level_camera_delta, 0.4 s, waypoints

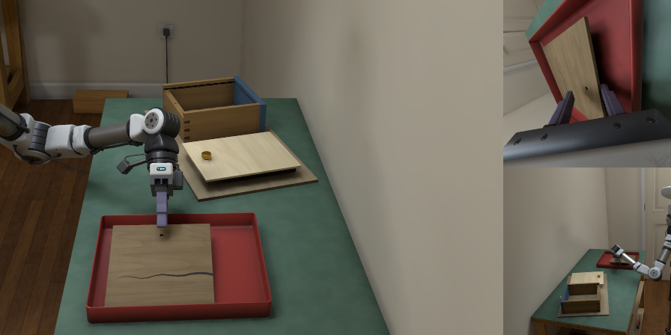R -156 809 1216, 7 72 -69, -7 69 72, 50. Base. Camera 865, 2 48 88, 100 -4 0

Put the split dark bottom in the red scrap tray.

R499515507527500503499
